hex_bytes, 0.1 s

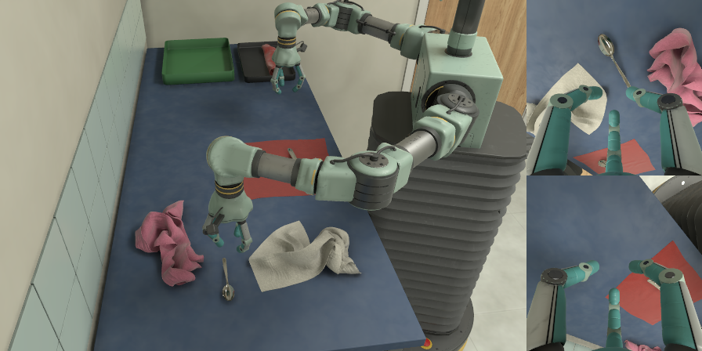R 76 725 1454, 0 100 0, 30 0 -95, 50, tips 0 -33 147, 29 16 146, -28 16 146. L -70 766 761, 0 100 1, -99 0 -16, 40, tips 0 28 146, 24 -14 146, -24 -14 147. Base. Camera 874, 0 61 80, 100 0 0

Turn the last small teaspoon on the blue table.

800800800800800800A6580080080080080080080080080085181C85A800800800B7F800800800800800800800800800800800800
